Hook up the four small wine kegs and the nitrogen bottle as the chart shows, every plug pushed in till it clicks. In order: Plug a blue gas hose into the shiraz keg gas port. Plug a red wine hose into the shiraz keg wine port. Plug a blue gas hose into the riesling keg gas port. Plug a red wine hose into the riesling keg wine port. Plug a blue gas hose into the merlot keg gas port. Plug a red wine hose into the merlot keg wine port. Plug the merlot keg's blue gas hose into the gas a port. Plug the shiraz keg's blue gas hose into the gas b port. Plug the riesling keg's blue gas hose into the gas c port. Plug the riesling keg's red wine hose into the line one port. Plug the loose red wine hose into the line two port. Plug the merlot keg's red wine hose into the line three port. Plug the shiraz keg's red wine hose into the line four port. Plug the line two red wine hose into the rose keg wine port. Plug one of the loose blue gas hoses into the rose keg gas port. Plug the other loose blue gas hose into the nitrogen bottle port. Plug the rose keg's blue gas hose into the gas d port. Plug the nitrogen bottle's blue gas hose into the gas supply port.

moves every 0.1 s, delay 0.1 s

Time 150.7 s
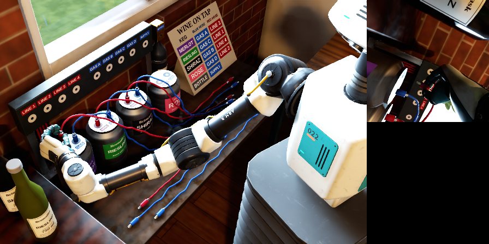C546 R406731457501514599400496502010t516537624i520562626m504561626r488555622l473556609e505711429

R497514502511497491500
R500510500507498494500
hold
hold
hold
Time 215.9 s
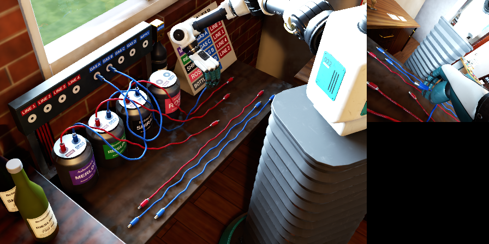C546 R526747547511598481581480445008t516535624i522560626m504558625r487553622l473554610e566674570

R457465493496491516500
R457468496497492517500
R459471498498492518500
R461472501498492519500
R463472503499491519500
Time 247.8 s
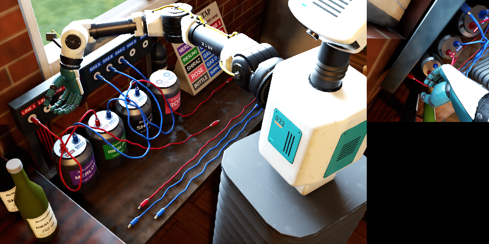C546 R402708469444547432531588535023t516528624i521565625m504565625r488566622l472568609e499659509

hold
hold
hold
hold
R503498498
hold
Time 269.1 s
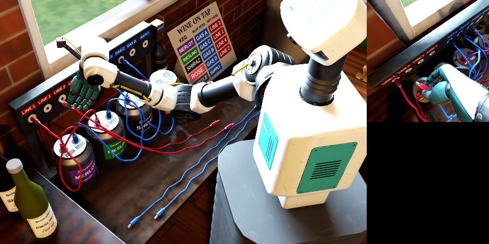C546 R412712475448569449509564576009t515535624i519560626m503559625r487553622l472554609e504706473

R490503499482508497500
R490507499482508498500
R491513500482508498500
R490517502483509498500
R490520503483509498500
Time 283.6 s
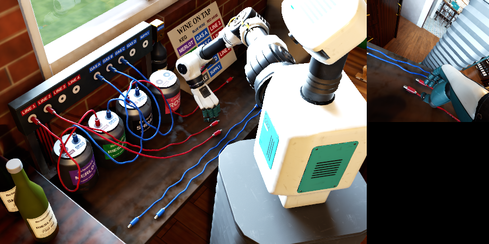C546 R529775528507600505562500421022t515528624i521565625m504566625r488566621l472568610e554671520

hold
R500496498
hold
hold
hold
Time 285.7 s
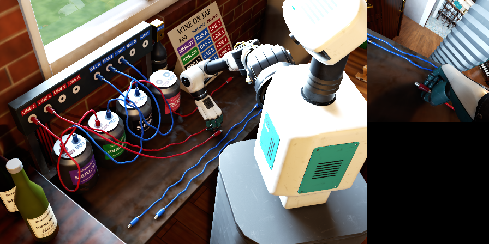C546 R533792531507600506563500423016t516530625i521561625m504563625r488561621l472561610e555693510

Ri500499500m500496500r500495500l501494500
Rt499502499i499501500m500496501r500495500l501495500
Rm500496501r500495500
Rt500508498i500496499m500501500r500498500l500502499
R500500500t501517496i500492498m500500499
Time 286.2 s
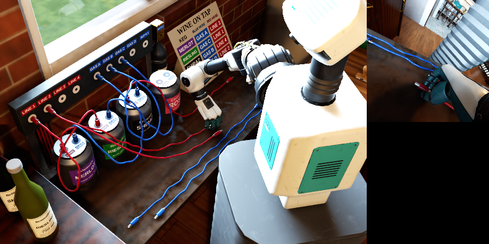C546 R533792531507600506563500423013t515531625i521560626m504557625r488554622l473553610e555693510

R500495500t502525491i500488496m500498498
R501487499t503531487i499485494m500494497
R500476498i499484493
R500467498l500499500
R500462498i498483494
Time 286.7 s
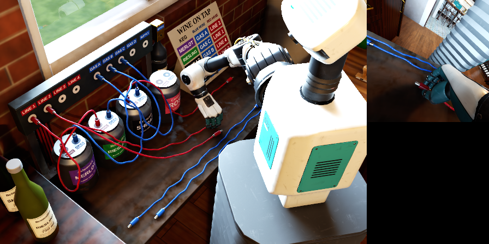C546 R533787532507600506563501422009t515536624i522561626m504559624r488555622l472556609e558684515

R500469498
R499482498
hold
R500497499t502520492i500486495m501495498
Rt502519493
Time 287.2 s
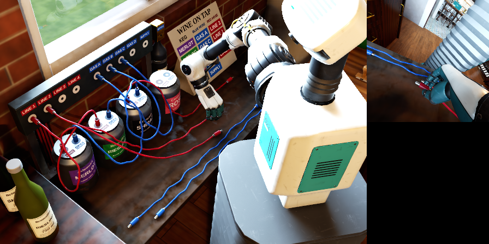C546 R533778531507600506563501422009t515537624i521561626m504560625r488556622l472555609e556673519

hold
hold
hold
R499496497500499499500
R493491490499497497500
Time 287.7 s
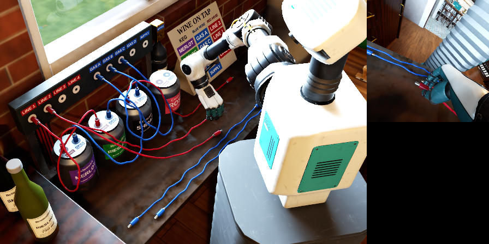C546 R533777531507600506563500422009t516536624i522561626m504560625r488556622l472555609e556673519

R485484481498493496500
R475477471497491495500
R469473464496490495500
R465471461495491497500t502521491
R465470462495491499500t502524490i498485495m500494498
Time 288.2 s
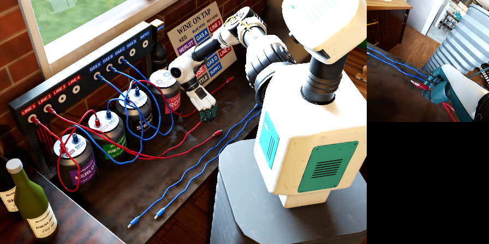C546 R523769519513599503572492432009t516536624i522561626m504560625r488556622l472555609e549671520

R466469463495492500500t503527489i498483494m500493498
R466468463495492501500t503527488
R466468465495493503500t503527488
R466467466495493505500t502525490r500497499
R466466466495494506500t503527488i500481493m501492497
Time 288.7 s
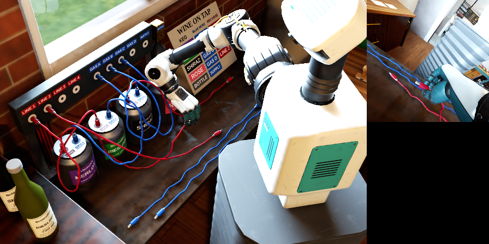C546 R506754501511599496582489443009t516537624i520562626m504560625r488556622l472555609e544673518

R467465467494494507500
R467464468493494509500
R468463470493493510500
R468461472493493512500
R468461475493494513500
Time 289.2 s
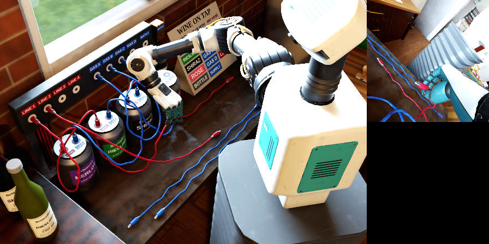C546 R488736486498599486589496454009t516537624i523561626m504560626r488554622l472555609e538677516

R467459479492494514500
R467459483492493515500
R468461489492493516500
R469465493492492517500
R471472497492492517500
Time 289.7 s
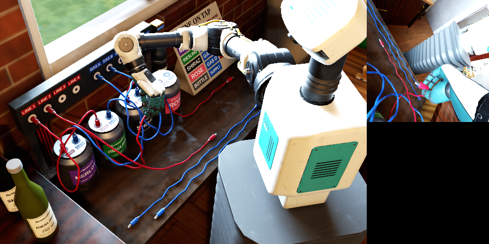C546 R471717477475593472592514464009t516537624i523561626m505560626r488554622l472555609e531677514

R473479500492491517500
R474483504493490517500
R474485507494490517500
R476488508495489516500
R479490509497489516500
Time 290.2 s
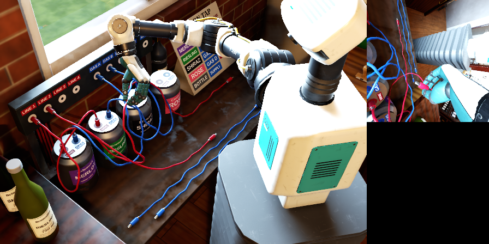C546 R456706479456577454590538478009t516537624i523561626m505560626r488554622l472555609e527676513

R480493510498488516500
R479495510499489516500
R477498509500488516500
R476500508501488516500
R473504506502488516500
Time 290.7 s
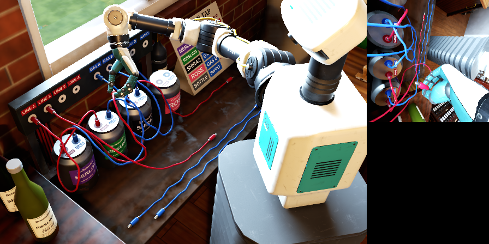C546 R444704484448562442579562495009t516537624i523561626m505560626r488554622l472555609e524677512

R471507505503489516500
R470509504505489516500
R469511503506489516500
R468515502507490516500
R467520501508491516500
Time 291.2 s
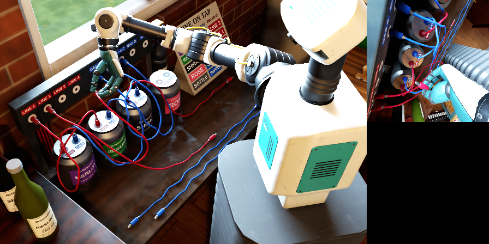C546 R430709486445553435560579512009t516537624i523561626m505560626r488554622l472555609e516683505

R465526501510492516500
R465530502512493515500
R471526503511495511500
R480518504509496508500
R490509502
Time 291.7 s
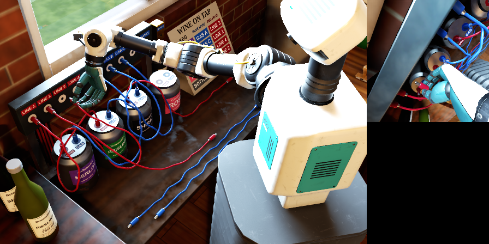C546 R414722487441550436538587533009t516537624i523561626m505560626r488554622l472555609e510689497

hold
R501499500
hold
hold
hold
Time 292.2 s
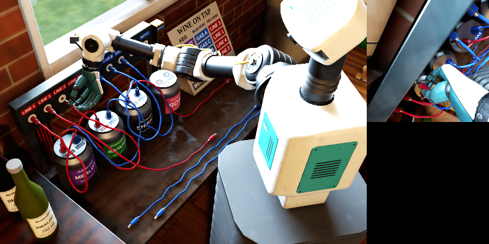C546 R412724488441550437535587535009t516537624i523561626m505560626r488553621l472555609e509690497

hold
hold
R499497502499498498500
R496497504497497497500
R494496504497497497500
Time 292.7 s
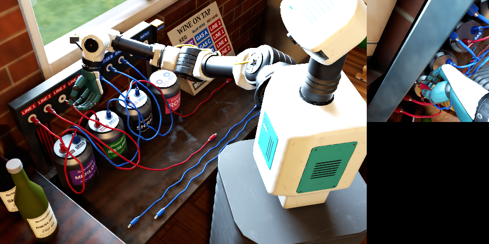C546 R412723489443551436536586535009t516537624i523561626m505560626r488553621l472555609e507688495

R495498503
R496498503
R497498503
R496498503
R496498503
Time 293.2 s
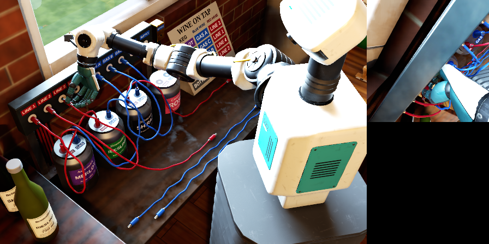C546 R409723491445550433538586534009t516537624i523561626m505560626r488554621l472555609e502686493

hold
Rt503528488m500491496r501497499
hold
hold
R498497502500501500500t505536482i497477491m500489495r500496498l500499501
R496497503500502500500t505537480i497476490m501488494
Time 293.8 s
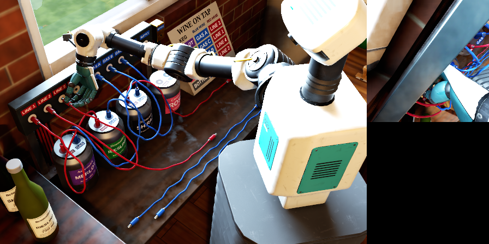C546 R408723491445550433538586534009t515537624i523561626m504560626r488554622l472555609e501685493

R495497504500503500500t505538479i497475489l500499500
R495499503500503500500
R496498503
hold
hold
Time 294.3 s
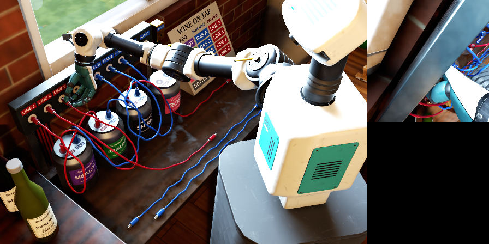C546 R407723492444550434539586532008t514538624i524561626m504561626r487554621l472554609e500684492

hold
R495497504
R494497505502502502500
R493497505
R492497506501503502500
hold
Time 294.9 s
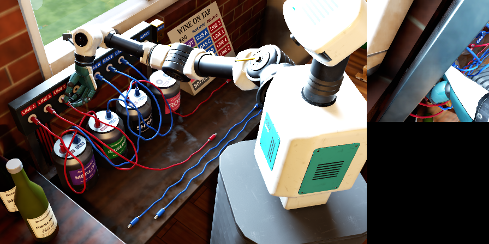C546 R407724492443550435540586532008t513538624i524561626m504561626r487555622l472554609e499684491

hold
hold
R491496507501501501500
R490496508500501500500
R490496508
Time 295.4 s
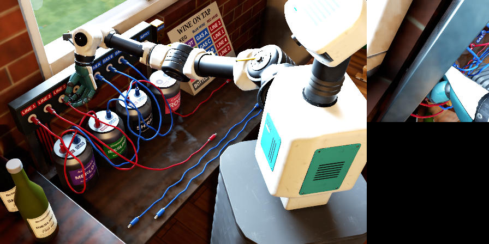C546 R407724492444550434541586531008t512539624i524561626m504562626r487555622l472554609e498682491

hold
hold
R497497503501501502500t508535482i496476490
R503498498501499502500t508533484i496477491
R505498496502498502500t507531485i498478491m501487495r502495498
